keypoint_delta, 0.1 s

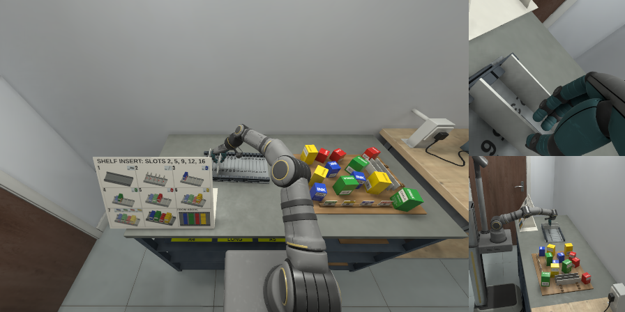R -79 621 566, -8 100 2, -99 -8 7, 13, tips 12 27 104, 20 52 105, 5 52 105. Base. Head 0 46. Camera 682, 0 72 70, 100 0 0

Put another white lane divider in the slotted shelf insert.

R528461491504501497497501509t500500500i500500500m500499500
